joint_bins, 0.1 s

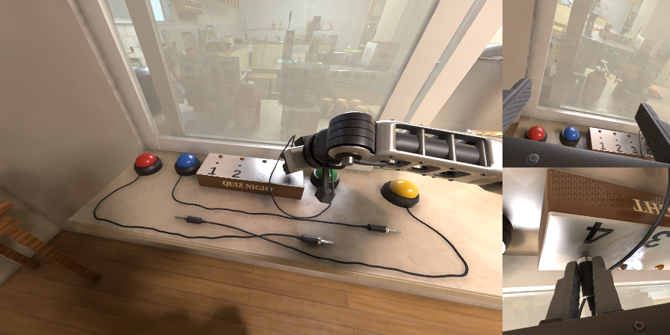R joints 81 51 -80 127 -127 76 -118, 468 -130 82, 61 18 -77, -28 96 0, 15. L joints 29 70 53 129 -81 88 25, 304 343 421, 93 -35 -12, -34 -93 9, 110. Torso joints 389. Base. Head -3 40. Camera 123 -5 372, 77 -4 -64, -5 -100 0

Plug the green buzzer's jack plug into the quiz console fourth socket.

128 128 128 127 128 127 128 0 128 128 128 128 128 128 128 255 128 128 128 128 128 128
